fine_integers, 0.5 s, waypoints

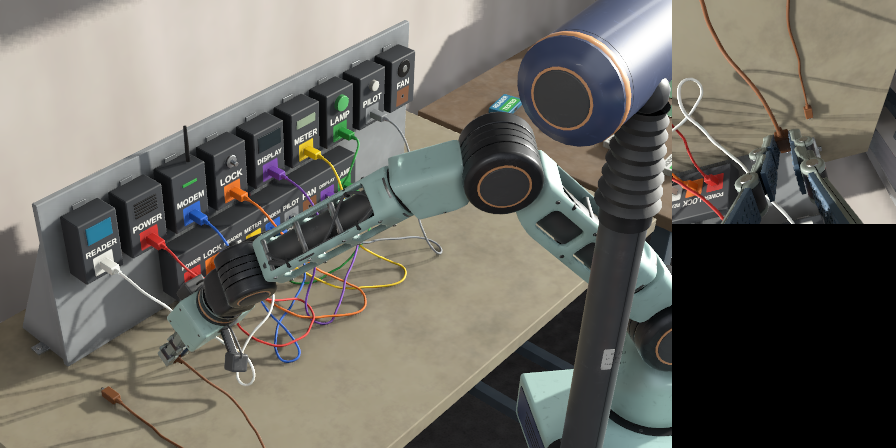R 203 656 144, 44 38 -81, -65 76 1, 15. Base. Camera -992 559 1209, 81 -10 -58, -12 -99 0
20322,65629,14368,-8691,23870,2934,1468,0,0,0

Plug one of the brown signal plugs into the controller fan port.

25680,56793,16700,-8778,23969,2868,0,6,5,-2
